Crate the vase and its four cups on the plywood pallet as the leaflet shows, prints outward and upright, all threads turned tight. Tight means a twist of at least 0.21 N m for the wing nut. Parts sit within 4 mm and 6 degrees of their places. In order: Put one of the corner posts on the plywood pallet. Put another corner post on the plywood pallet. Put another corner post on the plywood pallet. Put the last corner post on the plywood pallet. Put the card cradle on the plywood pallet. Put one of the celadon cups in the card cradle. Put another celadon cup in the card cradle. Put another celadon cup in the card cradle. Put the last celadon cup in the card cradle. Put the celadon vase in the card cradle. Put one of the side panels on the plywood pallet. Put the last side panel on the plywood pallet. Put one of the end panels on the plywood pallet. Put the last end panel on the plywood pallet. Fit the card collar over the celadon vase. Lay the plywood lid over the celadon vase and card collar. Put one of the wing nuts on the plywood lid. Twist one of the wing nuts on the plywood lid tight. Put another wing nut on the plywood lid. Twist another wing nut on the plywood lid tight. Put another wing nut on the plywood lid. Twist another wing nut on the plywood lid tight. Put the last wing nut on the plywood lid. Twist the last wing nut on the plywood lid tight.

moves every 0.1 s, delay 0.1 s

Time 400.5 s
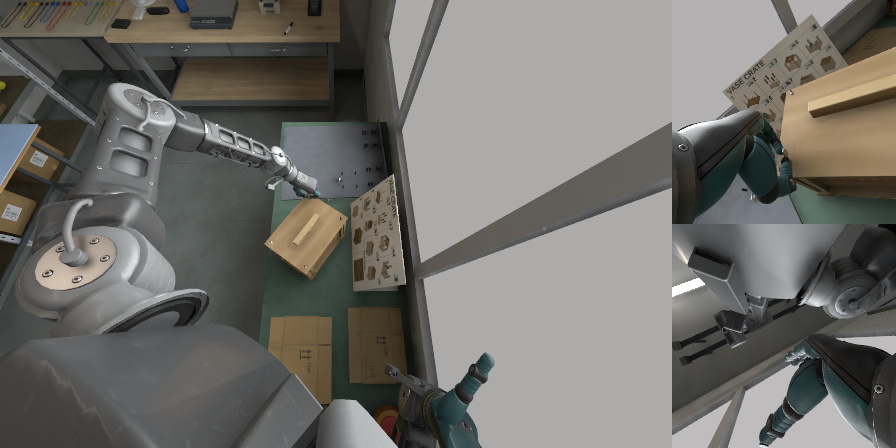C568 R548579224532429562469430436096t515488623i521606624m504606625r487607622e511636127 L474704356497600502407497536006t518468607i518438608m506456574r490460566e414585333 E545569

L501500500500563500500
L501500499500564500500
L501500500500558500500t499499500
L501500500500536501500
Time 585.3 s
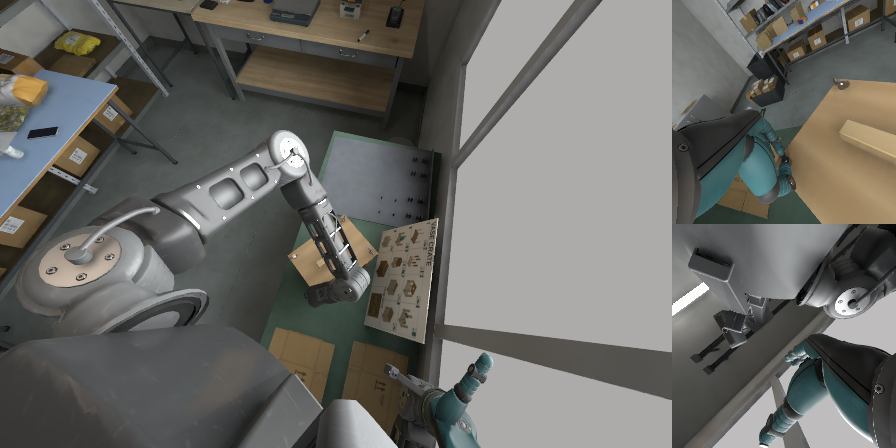C569 R542578229532429562469430436096t515488623i521606624m504606625r487607622e505635132 L484703268504600502591496540005t517468607i518439608m506456574r490460566e462601330 E545569

L501495500500438500500e443500519
L501494500500437500500t501500500e441496517
L502493501499437500500e439495512
L501494500499439499500e440496507
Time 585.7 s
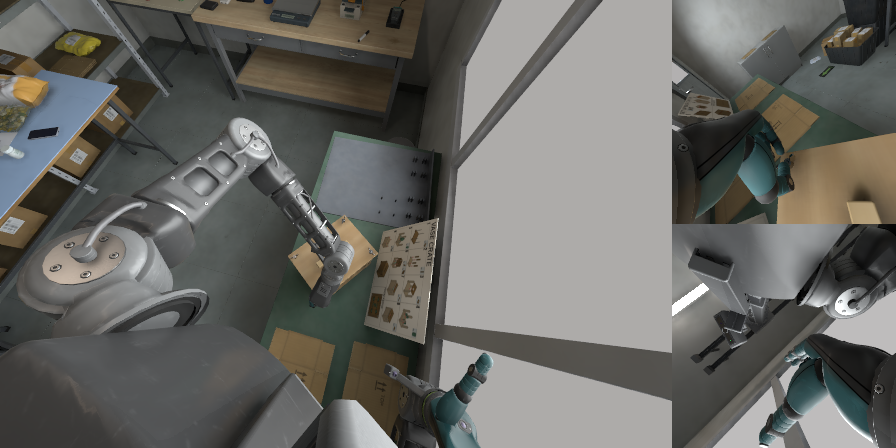C569 R542579229532429562469430436096t515488623i521606624m504606625r487607622e505635131 L484702268501600505538495592005t517467606i518438608m506456574r490460566e445601335 E545569

L501495500499442499500e438501499
L500497500499447499500e440507492
L499499500499452499500
L500500500500455499500
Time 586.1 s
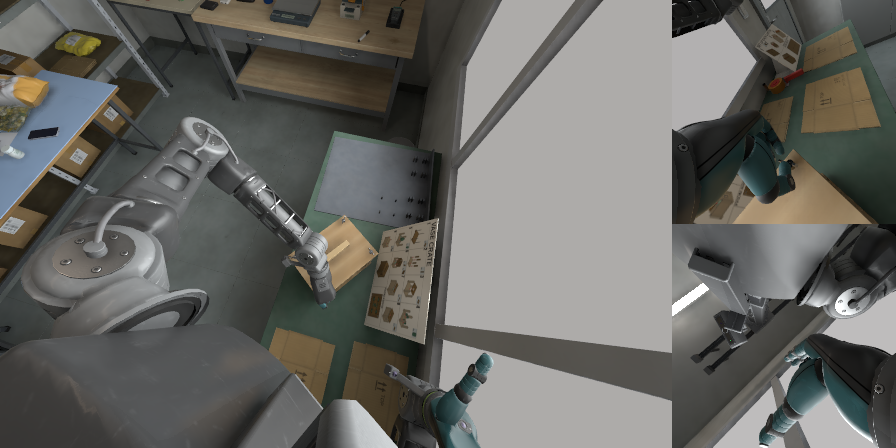C569 R542578228532429562469430436096t515488623i521606624m504606625r487607622e505635131 L484700269498600504461496592005t518467606i518438608m506456574r490460566e421601336 E545569

L500500499500457499500
L500500499500457499500
L500500501500457499500
L500500501500456499500
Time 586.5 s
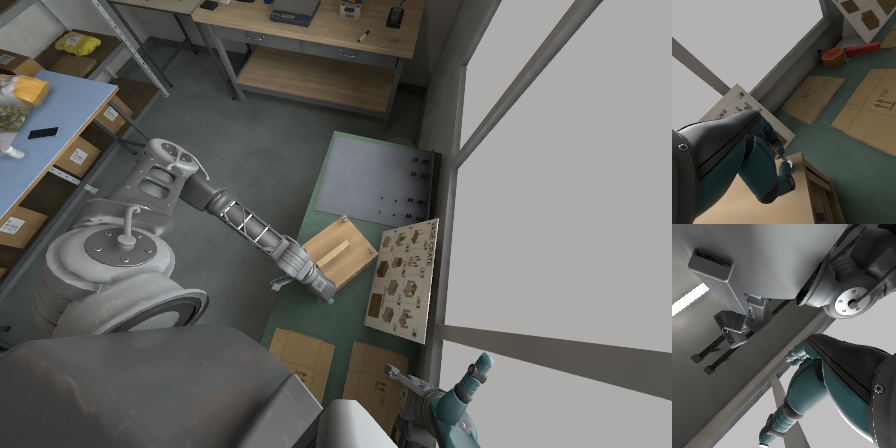C569 R542578228532429562469430436096t515488623i521606624m504606625r487607622e505635131 L484700268497600502411496546005t518467606i518438608m506456574r490460566e398609324 E545569

L499500501500454499500
L500500500500451499500
L500501501501445500500e484530457
L500501501501443500500
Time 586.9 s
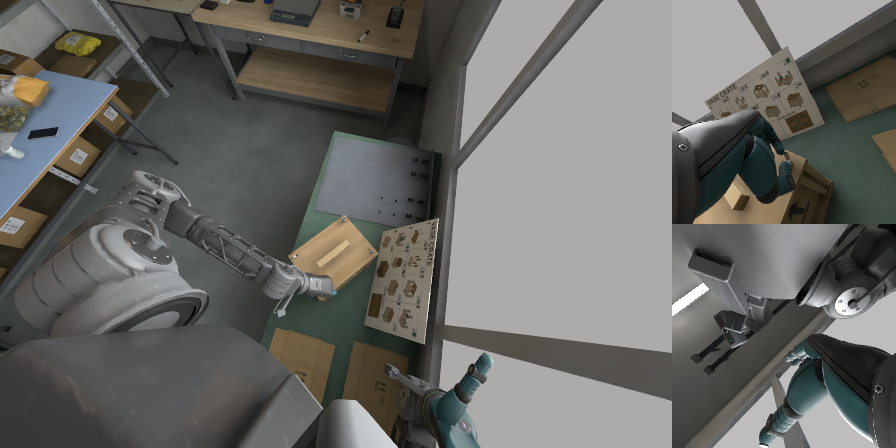C569 R542578228532429562469430436096t515488623i521606624m504606625r487607622e505635131 L484700268496600499401496490005t518467606i518438608m506456574r490460566e389616313 E545569

L500506501501461499500
L500511501502487499500
L501509503502521499500
L501504500501546500500
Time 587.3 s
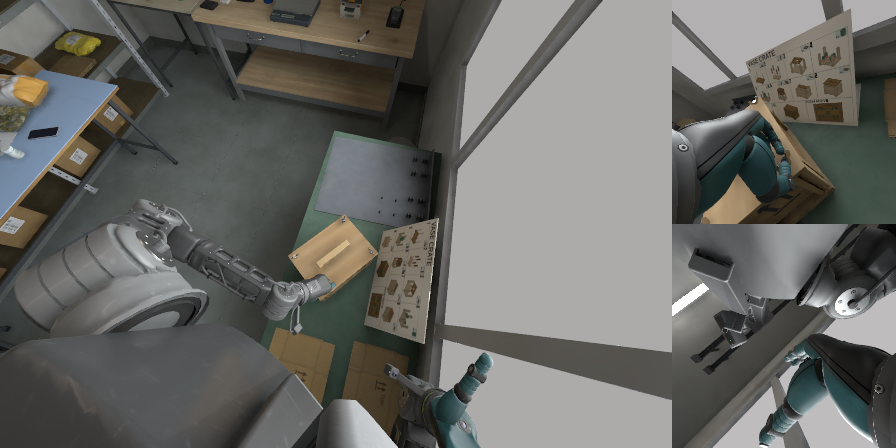C569 R542579228532429562469430436096t515488623i521606624m504606625r487607622e505635132 L484704268497600499409497459005t518467606i518438608m506456574r490460566e388624302 E545569

L500500501501554500500
L501499500500550500500e520473543
L501499499499546500500
L500499499499543500500
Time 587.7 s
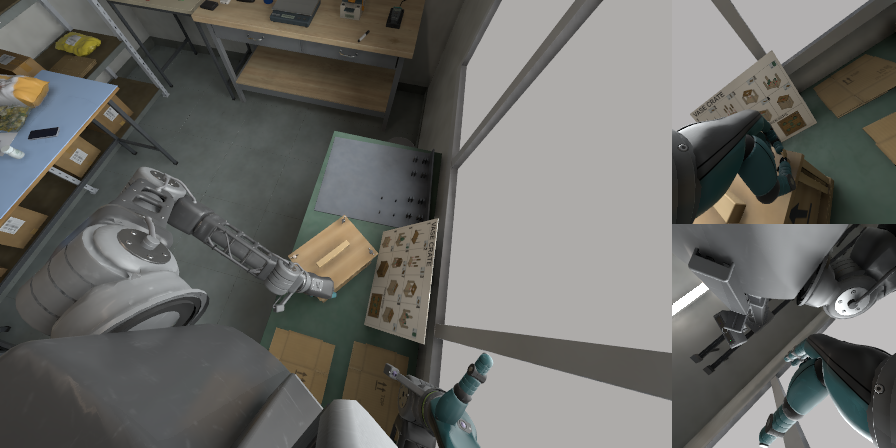C569 R542579228532429562469430436096t515488623i521606624m504606625r487607622e505635131 L484704269497600502404496529006t518467607i518438608m506456574r490460566e395613319 E545569

L500499498499541500500
L501500498500540500500t499500500
L501500498500540500500i500501499
L500500499500540501500
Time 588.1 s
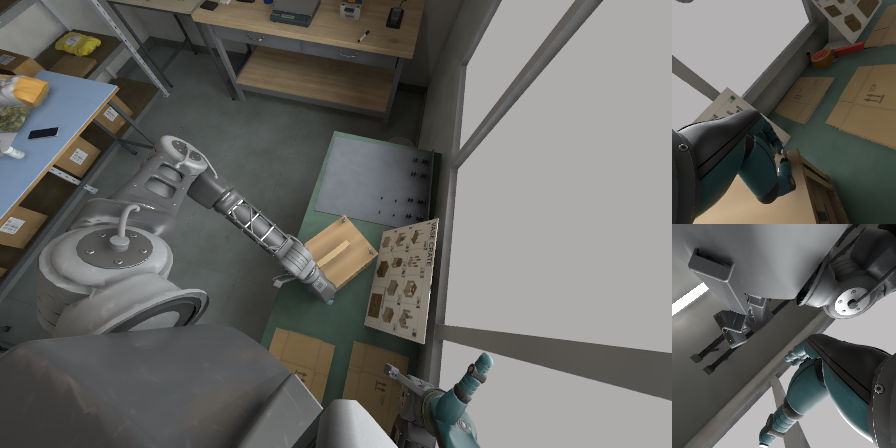C569 R542579228532429562469430436096t515488623i521606624m504606625r487607622e505636131 L484704268499600504436496576006t518468607i518438608m506456574r490460566e412605332 E545569

L500500500500540501500i500501499
L500500499500543501500
L500500499500546501500t499500499
L500499498500549501500i500502500
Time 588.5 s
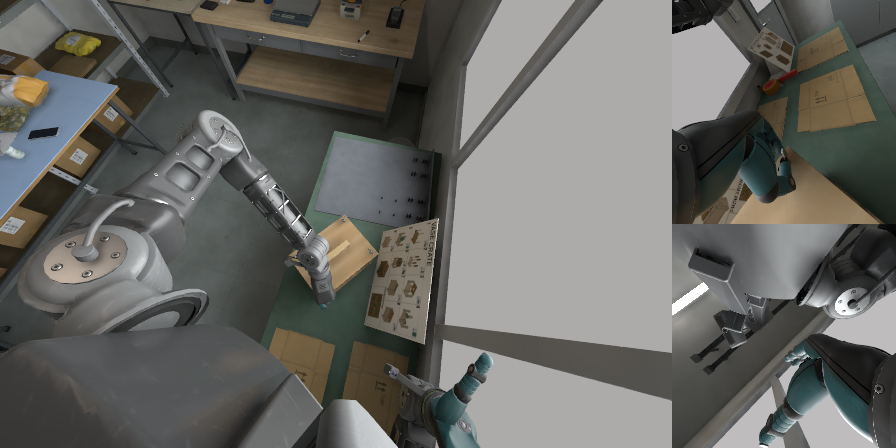C569 R542579228532429562469430436096t515488623i521606624m504606625r487607622e505635132 L484704269501600505490495599006t518468606i518438607m506456574r490460566e435597338 E545569

L499499498500555501500
L499500497500561501500t499500500e556503488
L499500498500564501500e553508483
L499500498500564501500
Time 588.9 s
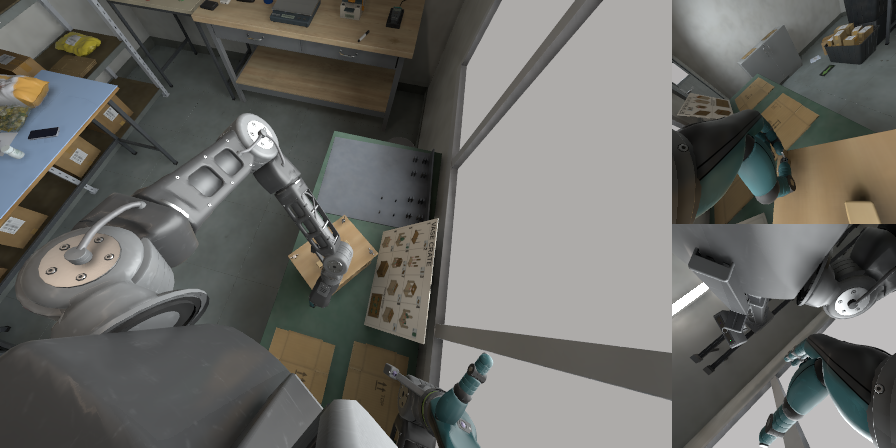C569 R542579229532428562469430436096t515488623i521606624m504606625r487607622e505636132 L484704268503600503566496575006t517468606i518438608m506456574r490460566e455599334 E545569

L499500498501563501500
L500500499501554500500e534510479
L500500498501531500500t499499500
Li500501499
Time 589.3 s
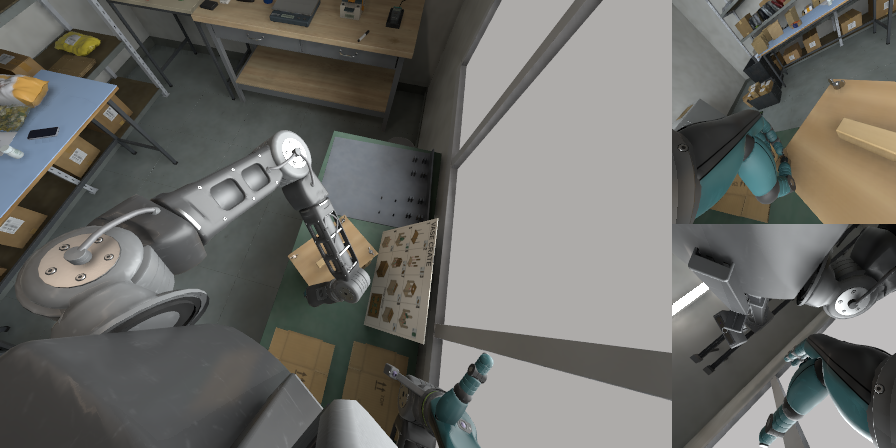C569 R542578228532429562469430436096t515488623i521606624m504606625r487607622e505636132 L484704268504600501599496514006t518468606i518439608m506456574r490460566e468601327 E545569

L500500498501502500500
hold
hold
hold
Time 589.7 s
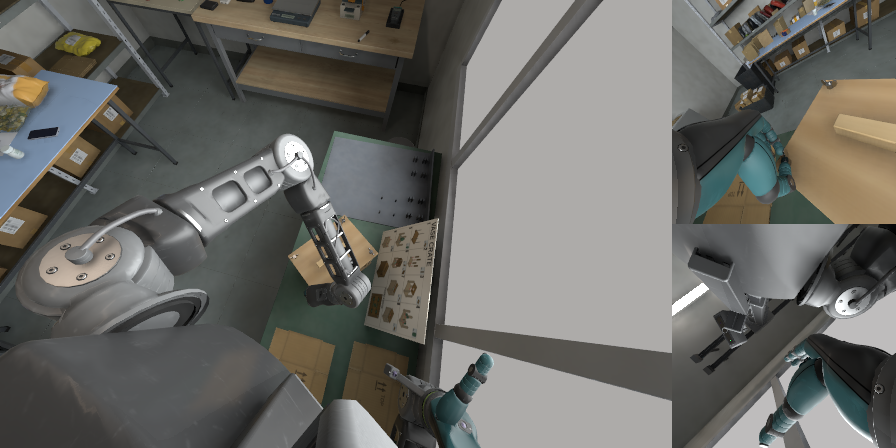C569 R542578229532428562469430436096t515488623i521606624m504606625r487607622e505636132 L484704268504600501599496512006t518468607i518439607m506456574r490460566e469602326 E545569

L500499498499475500500i500499500
L501498498499450500500
L500496501500438500500t499499499
L502495501500438500500e442498518
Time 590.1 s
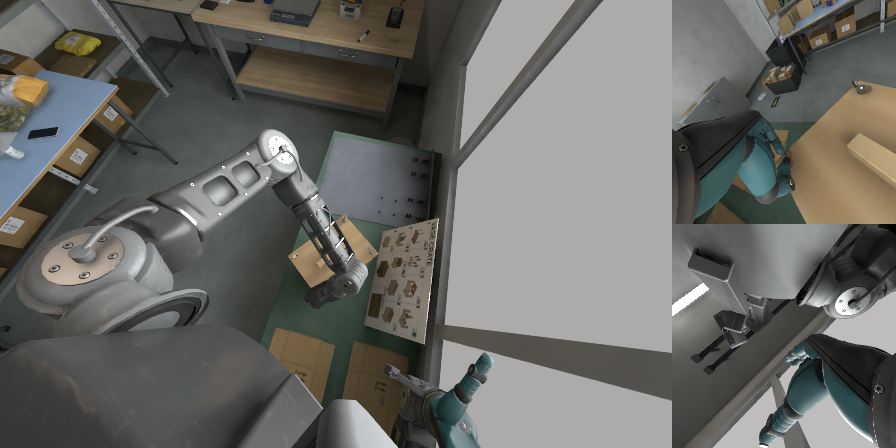C569 R542578228532429562469430436096t515488623i521606624m504606625r487607622e505635131 L484703268503600503578496563005t517467606i518438607m506456574r490460566e454603332 E545569

L502494501499437500500t501500500e440495515
L501493501499437499500e439493511
L500494501500440499500
L501496501499444499500
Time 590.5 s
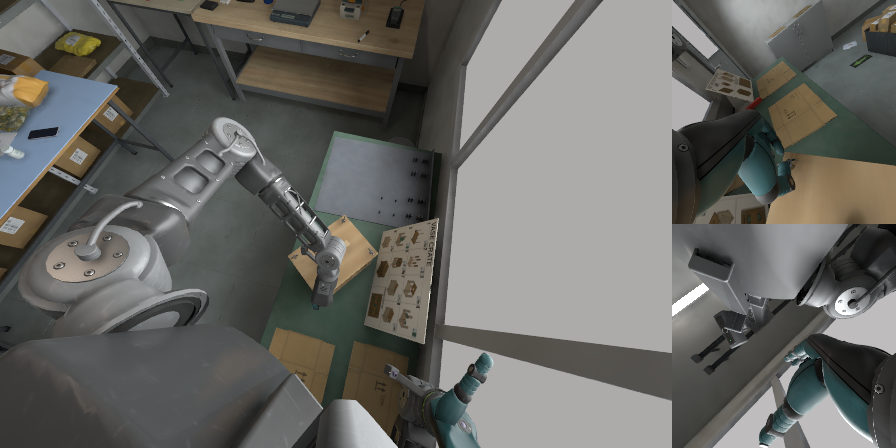C569 R542578228532429562469430436096t515488623i521606624m504606625r487607622e505635131 L484701268500600505502495600006t518467606i518438607m506456574r490460566e431601337 E545569

L501498501499448499500e443506491
L500499501499453499500
L499499500500456500500
L500499501500457499500
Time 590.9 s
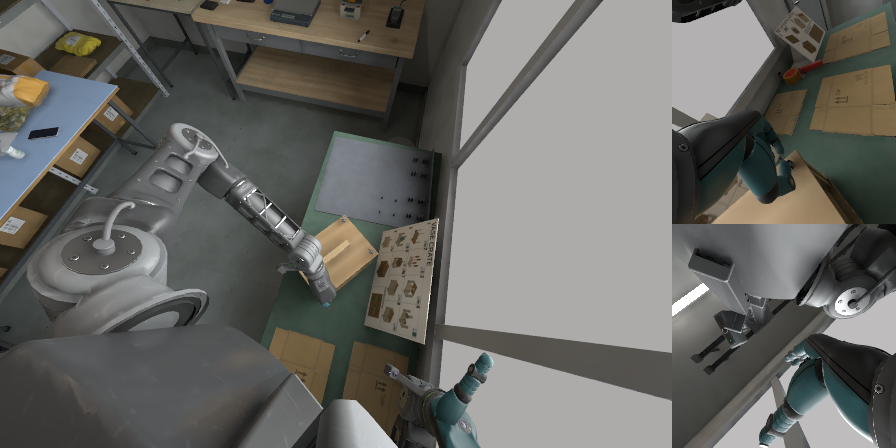C569 R542579228532429562469430436096t515488623i521606624m504606625r487607622e505635131 L484700268497600503438496578006t518467606i518438607m506456574r490460566e410604332 E545569

L499500501500456499500
L499501501500456499500
L500500501500455499500
L500500501501453499500
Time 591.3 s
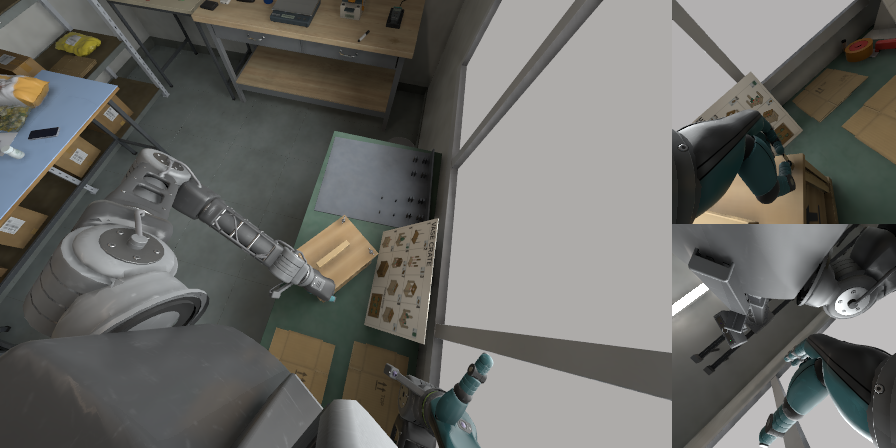C569 R542578228532429562469430436096t515488623i521606624m504606625r487607622e505635131 L484700269496600501404496528006t518467606i518438607m506456574r490460566e394612319 E545569

L500500501501449499500
L500501501501443499500e485532453
L500503501501448499500
L500508501501469499500
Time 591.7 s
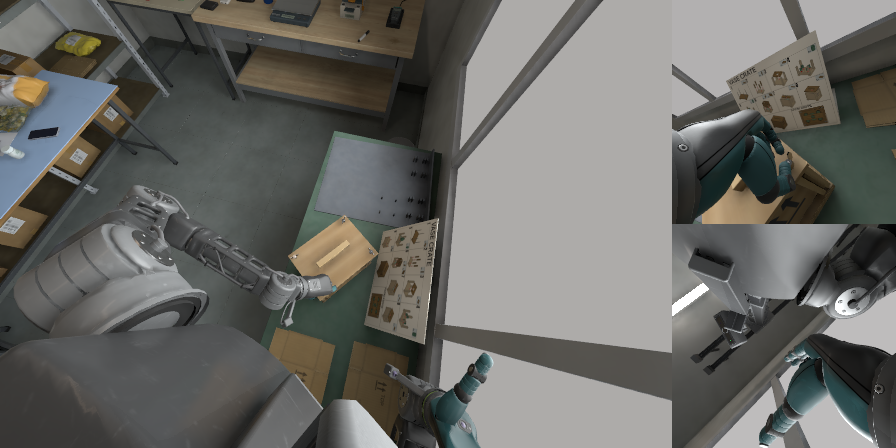C569 R542579228532429562469430436096t515488623i521606624m504606625r487607622e505635131 L484700269497600498407496463006t518467606i518438607m506456574r490460566e387620306 E545569

L500511501501498500500
L501508501501530500500
L501503500501550500500
L501500502501553500500
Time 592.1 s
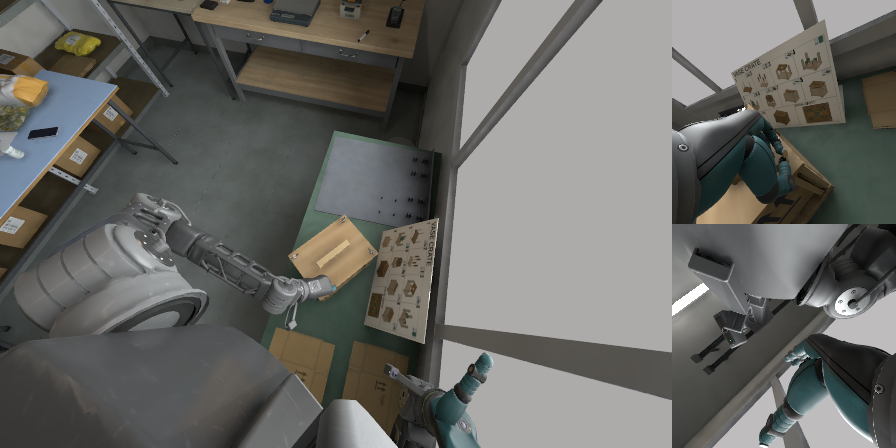C569 R542578228532429562469430436096t515488623i521606624m504606625r487607622e505635132 L484704268497600499404497474006t518467606i518438607m506456574r490460566e387623303 E545569

L501499500500549500500
L501499499500545500500i500501500e529477540
L500499499499542500500
L501499498499540500500t499500500
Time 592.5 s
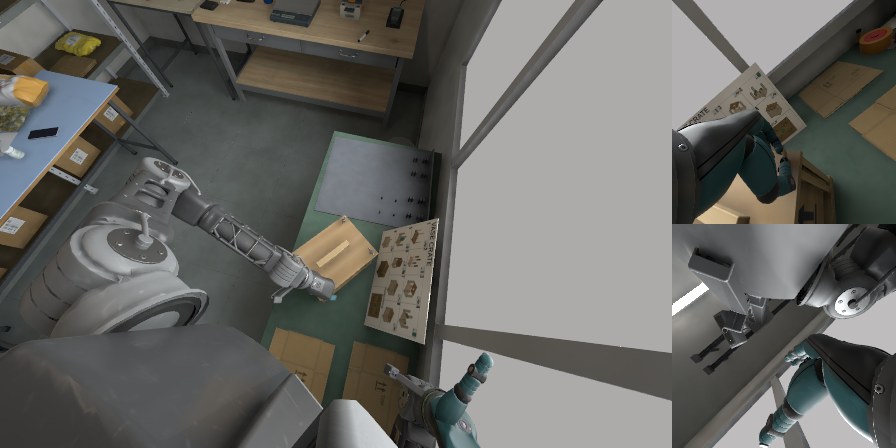C569 R542578229532429562469430436096t515488623i521606624m504606625r487607622e505636132 L484704269497600503412496547006t518468607i518438608m506456574r490460566e399611323 E545569

L501500498499540500500
L500500498500540500500
L500500499500540501500i500501500
L500500499500542501500
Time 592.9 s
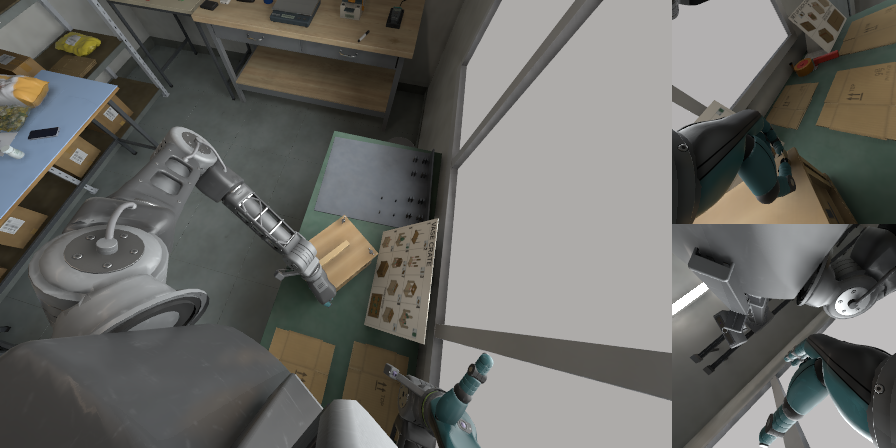C569 R542578228532429562469430436096t515488623i521606624m504606625r487607622e505636132 L484704268499600504444496583007t518468607i518438608m506456574r490460566e413604333 E545569

L500500500500545501500
L500500499500548501500i500501500
L500500498500553501500i500502500
L499500498500559501500
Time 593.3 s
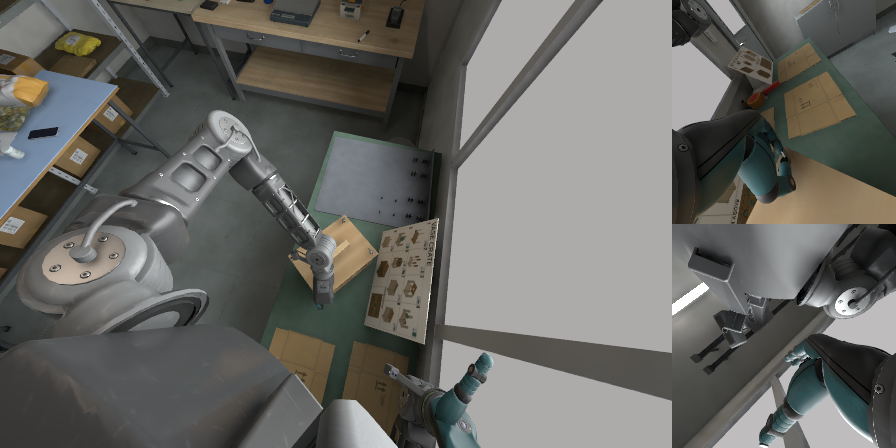C569 R542578229532429562469430436096t515488623i521606624m504606625r487607622e505636132 L484704268502600504515496599006t518468607i518438608m506456574r490460566e440599337 E545569

L499500498501562501500
L499500498501563501500t499499499i500501499e560501482
L499500498501564501500e553505478
L499500499501562501500
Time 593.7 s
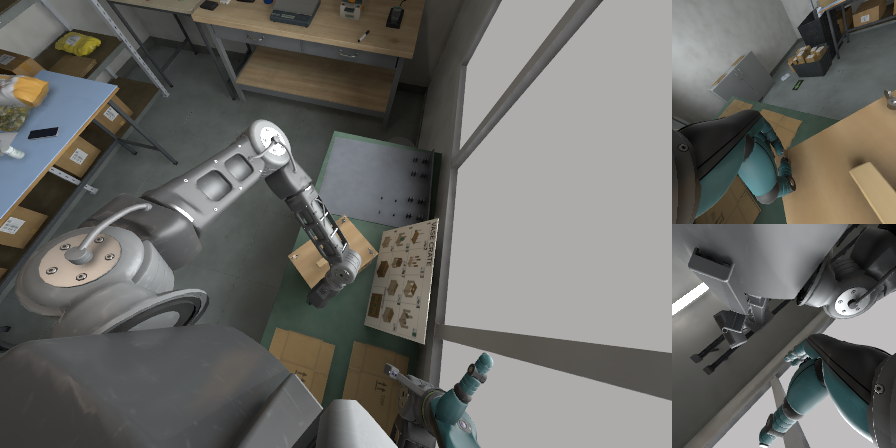C569 R542578229532428562469430435096t515488623i521606624m504606625r487607622e505635132 L484704268504600502586495551006t518468606i518438608m506456574r490460566e462600331 E545569

L499499498500528501500
L501498498500480500500
L500497499500448500500
L501495500500439500500t499499500i500499500
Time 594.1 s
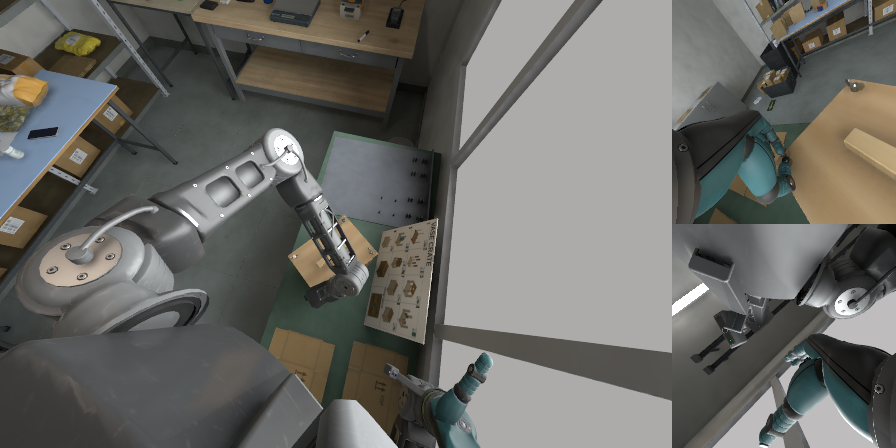C569 R542579229532429562469430436096t515488623i521606624m504606625r487607622e505636132 L484704268504600502588496548005t517468606i518439608m506456574r490460566e463601330 E545569

L502494500500437500500e440498517
L501493500500437500500t501500500e440495513
L501494500499439500500t501501500e442494508
L501495500499442499500e439501500
